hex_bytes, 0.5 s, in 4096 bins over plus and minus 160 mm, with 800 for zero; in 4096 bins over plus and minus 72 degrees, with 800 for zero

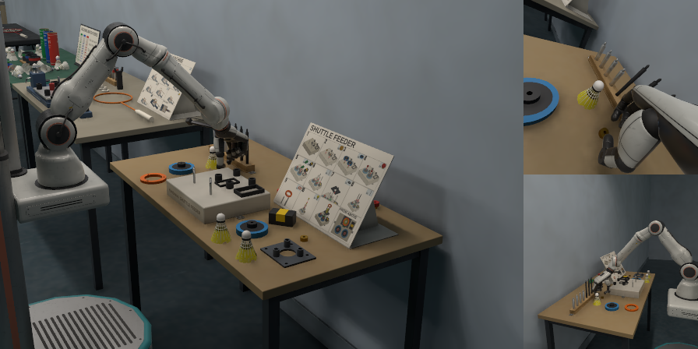R -135 846 2385, 0 100 0, 37 0 93, 19, tips 24 38 155, 24 95 156, 9 62 105, -14 57 94, -31 55 85. Base. Camera 875, 0 35 94, 100 0 0

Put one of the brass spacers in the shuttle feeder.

8037CF8FE800800800DC1800800800800800800800800800800800800800800800800800800
